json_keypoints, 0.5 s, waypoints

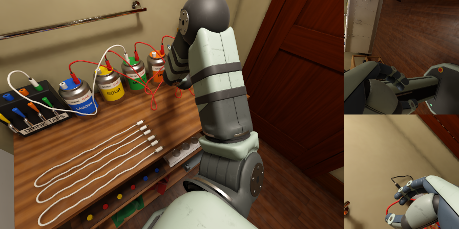R 503 -553 299, 98 -15 14, -16 -98 9, 26, tips 12 20 104, 20 59 105, 5 58 105, -8 34 55. L 227 279 178, 3 -38 -92, 95 -27 14, 27, tips 13 -20 104, 20 -59 105, 5 -59 106, -8 -34 55. Base. Head -51 50. Camera 101 -61 583, 41 -50 -77, -77 -64 0
{"right": {"points": [385.2, -535.3, 282.0, 506.4, -530.3, 297.3, 499.0, -575.4, 301.5], "thumb": [12.4, 20.1, 104.4], "index": [19.8, 58.9, 104.9], "middle": [5.3, 58.3, 104.7], "ring": [-8.2, 33.8, 55.4]}, "left": {"points": [222.9, 325.3, 288.4, 249.0, 273.0, 181.0, 204.4, 285.5, 174.3], "thumb": [12.8, -19.7, 103.9], "index": [19.8, -59.0, 105.1], "middle": [5.1, -59.2, 105.7], "ring": [-8.1, -33.8, 55.4]}, "base": [0.0, 0.0, 0.000], "head": [-0.882, 0.872]}

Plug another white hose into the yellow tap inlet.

{"right": {"points": [378.2, -541.1, 281.0, 499.2, -535.7, 297.3, 492.0, -580.6, 301.3], "thumb": [12.3, 20.2, 104.4], "index": [19.7, 58.7, 104.9], "middle": [5.3, 58.2, 104.8], "ring": [-8.2, 33.8, 55.5]}, "left": {"points": [275.0, 220.7, 257.5, 304.3, 187.7, 143.5, 257.5, 190.1, 140.4], "thumb": [12.2, -18.7, 103.7], "index": [19.8, -58.9, 105.2], "middle": [5.6, -59.9, 105.0], "ring": [-8.1, -33.8, 55.5]}, "base": [0.0, -0.4, -0.001]}
